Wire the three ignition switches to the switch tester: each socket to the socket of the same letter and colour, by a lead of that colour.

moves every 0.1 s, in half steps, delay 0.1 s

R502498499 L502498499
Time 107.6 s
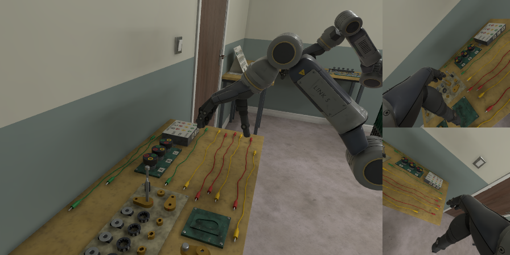C524 R604549494500600500412500548096t515488623i521606624m504606625r487607622l472604602e687542507 L523565402500600500588500452096t515512623i521394624m504394625r487393622l472396602e597565365

Lm500502500
Li498500500m500519499r500511501l500502501
R501500497 L501500497i496500500m500544485r500542494l502524507
Li495500500m501555462r502563467l506554496
Lm502540457r503550448l507560468
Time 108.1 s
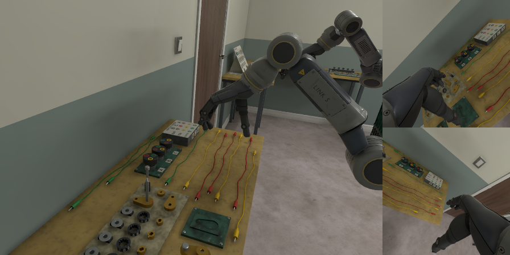C524 R604549494500600500412500548096t515488623i521606624m504606625r487607622l472604602e686542507 L522565402500600500588500452085t515512623i518395624m504429617r487424620l473412608e597565365

Li498500500m502517470l505537455
Ll501510465
Lm500501494l500500486
Lm500500495r500499495l500499494
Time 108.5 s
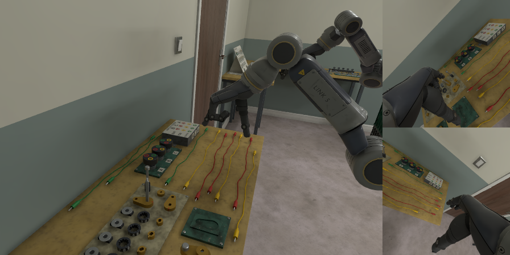C524 R604549494500600500412500548096t515488623i521606624m504606625r487607622l472604602e686542507 L522565402500600500588500452072t515512623i515395624m506457579r490461571l478461564e597565365

Rm500498500
Ri498500500m500481499r500489501l500498501 Lr500500498
Ri496500500m500456485r500458494l502476507 Lr500500499
Ri495500500m502445462r502437467l506446496
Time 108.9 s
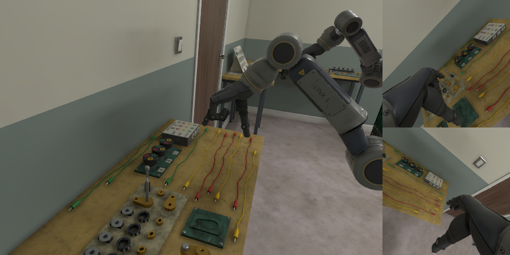C524 R604549494500600500412500548091t515488623i519605624m504583622r487589622l472597606e686542507 L522565402500600500588500452072t515512623i515394624m506457574r490460567l479461560e597565365

Rm502460457r503450448l507440468
Ri498500500m502483470l505463455
Rr501497480l501490465
Rm500499494l500500486
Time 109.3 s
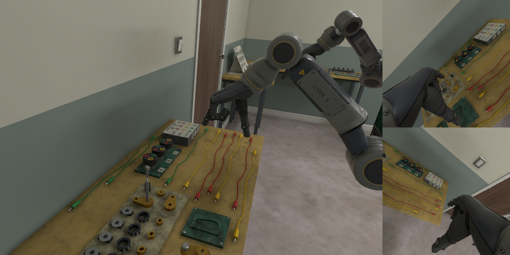C524 R604549494500600500412500548071t515488623i515605624m506543579r490539571l479538566e686542507 L522565402500600500588500452072t515512623i515394624m506457574r490460566l479461560e597565365

Rm500500495r500501495l500501494
R502502499 L502502499
R502512499r500500498e500514500 L502512499e500514500
R503526496r500500499e498528501 L504528498e498530501
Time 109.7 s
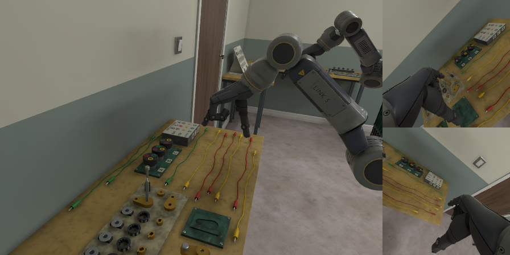C524 R604550494500600500412500548072t515488623i515606624m506543574r490540567l478539560e687544507 L522566402500600500588500452072t515512623i515394624m506457574r490460566l479461560e598566365

R503540496e498540501 L501540497e500540500
R502548499e503546496 L501548497e504542498
R502550499e505548493 L502550499e506544499
R502544499e501542497 L502542499e502540499
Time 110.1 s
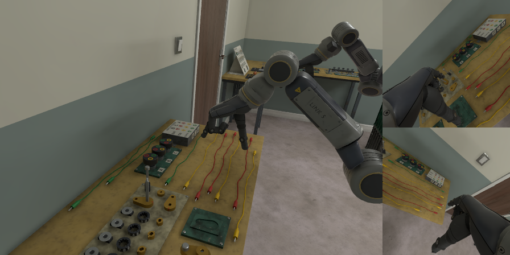C524 R604560494500600499412500548072t515488623i515606624m506543574r490540566l479539560e687551506 L523576402500600500588500452072t515512623i515394624m506457574r490460566l479461560e598573365

R502538499e498538501 L501538497e498538501
R501536497e498538501 L501538497e498538501
R501534497e496536502 L502536499e498538501
R501534497e497536504 L502534499e496538502
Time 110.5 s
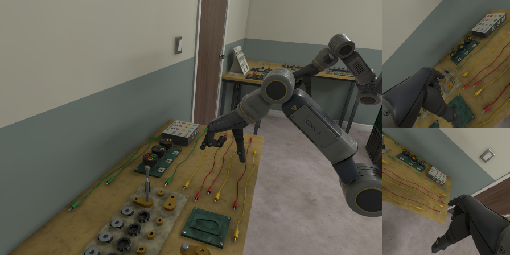C524 R604570494500600500412500548072t515488623i515606624m506543574r490540566l479539560e687562506 L522586402500600500588500452072t515512623i515394624m506457574r490460566l479461560e599584365

R502536499e498538501 L502536499e498540501
R502538499e498540501 L502538499e498540501
R502540499e498540501 L501538497e498540501
R501538497e499538503 L501536497e497540499
